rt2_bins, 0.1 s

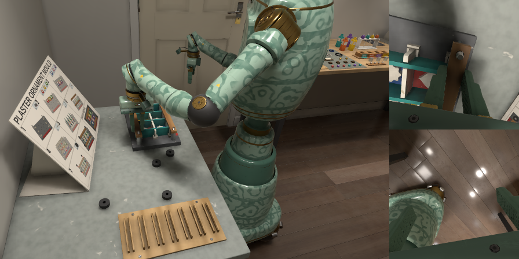R 356 -384 -9, 0 0 -100, 0 -100 0, 110. L 467 276 71, -1 4 -100, 90 43 1, 21. Base. Camera 201 1098 679, 6 -82 -58, -99 -13 8

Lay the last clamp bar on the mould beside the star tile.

0 128 128 128 128 128 128 0 128 128 128 128 128 128 255 128 128 128
